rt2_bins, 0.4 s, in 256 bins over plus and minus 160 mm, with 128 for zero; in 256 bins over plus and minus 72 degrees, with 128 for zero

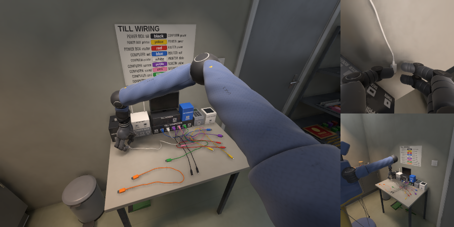R 842 53 834, 6 7 -100, -72 70 1, 14, tips 0 -19 157, 15 17 159, -15 18 158. Base. Head -17 32. Camera 144 -29 1494, 81 -25 -54, -29 -96 0

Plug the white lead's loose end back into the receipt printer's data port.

0 128 128 117 128 128 130 237 128 131 128 128 127 128 128 126 128 128 128 128 128 128
